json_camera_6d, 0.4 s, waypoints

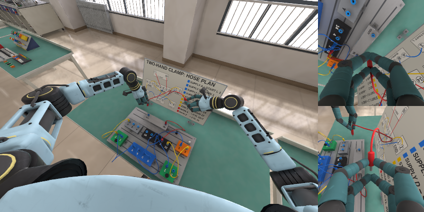R 172 -15 619, -66 0 75, 56 -67 49, 5, tips 19 -10 130, 19 11 130, -19 5 130, -19 -5 130. L -93 -28 695, 27 55 79, -10 -80 59, 0, tips 18 2 130, 19 -6 133, -19 -8 132, -19 7 133. Base. Camera 768, 0 -59 -81
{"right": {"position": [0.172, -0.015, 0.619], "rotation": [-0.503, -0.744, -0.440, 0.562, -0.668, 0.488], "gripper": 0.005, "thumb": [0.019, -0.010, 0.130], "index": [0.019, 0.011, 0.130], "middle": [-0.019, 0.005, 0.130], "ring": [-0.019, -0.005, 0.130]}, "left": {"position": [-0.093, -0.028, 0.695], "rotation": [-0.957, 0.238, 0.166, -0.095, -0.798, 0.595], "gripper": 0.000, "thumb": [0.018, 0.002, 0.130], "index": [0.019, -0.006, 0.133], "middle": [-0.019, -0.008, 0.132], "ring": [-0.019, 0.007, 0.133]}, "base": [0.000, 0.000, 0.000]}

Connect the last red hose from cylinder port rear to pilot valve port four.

{"right": {"position": [0.171, -0.015, 0.620], "rotation": [-0.498, -0.747, -0.441, 0.565, -0.665, 0.488], "gripper": 0.000, "thumb": [0.019, 0.007, 0.121], "index": [0.019, -0.015, 0.116], "middle": [-0.019, -0.019, 0.114], "ring": [-0.019, 0.019, 0.114]}, "left": {"position": [-0.102, 0.017, 0.771], "rotation": [-0.952, 0.183, 0.247, -0.002, -0.808, 0.589], "gripper": 0.000, "thumb": [0.018, -0.030, 0.105], "index": [0.019, 0.041, 0.086], "middle": [-0.019, 0.039, 0.086], "ring": [-0.019, -0.041, 0.085]}, "base": [0.000, 0.000, -0.001]}
